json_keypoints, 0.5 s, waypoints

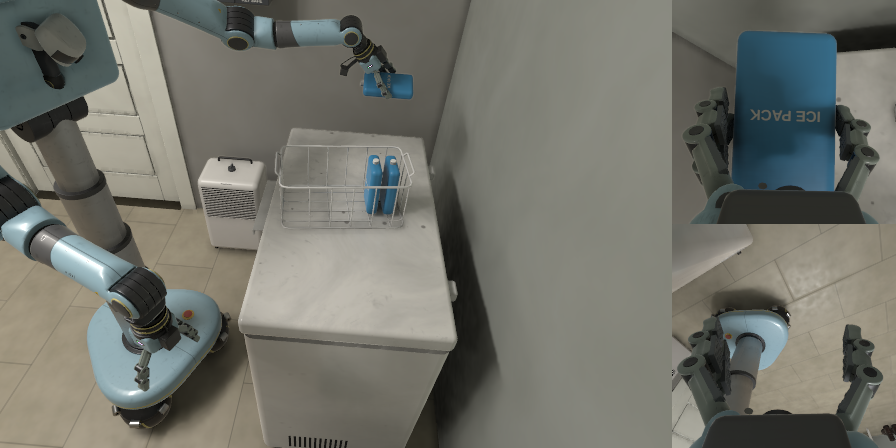R 514 -242 887, -1 0 -100, 0 -100 0, 104. L 569 753 1107, 46 45 -76, 38 -88 -29, 96. Camera 974 -475 1682, -30 66 -68, 89 46 5
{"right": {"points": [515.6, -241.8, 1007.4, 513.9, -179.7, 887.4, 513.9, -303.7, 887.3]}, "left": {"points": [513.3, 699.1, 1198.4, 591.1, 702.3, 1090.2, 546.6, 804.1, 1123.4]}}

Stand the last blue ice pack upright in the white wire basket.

{"right": {"points": [515.4, -242.0, 1007.6, 513.7, -179.8, 887.7, 513.7, -303.8, 887.5]}, "left": {"points": [531.7, 639.1, 1199.9, 589.2, 665.4, 1090.7, 595.7, 727.5, 1136.7]}}
